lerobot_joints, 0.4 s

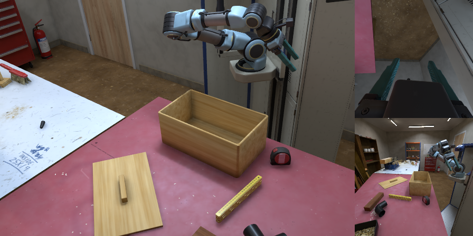R joints 81 68 122 128 144 -62 -5, 496 -59 311, 12 63 -77, -87 44 23, 62. Torso joints 740. Camera 1618 -561 896, -82 3 -57, 9 99 -8
{"j1.pos": 81.3, "j2.pos": 67.6, "j3.pos": 122.4, "j4.pos": 128.0, "j5.pos": 144.0, "j6.pos": -62.4, "j7.pos": -4.6, "grip.pos": 77, "t1.pos": 740.4}

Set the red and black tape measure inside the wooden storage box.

{"j1.pos": 65.3, "j2.pos": 56.8, "j3.pos": 106.0, "j4.pos": 117.1, "j5.pos": 135.0, "j6.pos": -74.5, "j7.pos": -11.4, "grip.pos": 77, "t1.pos": 740.3}
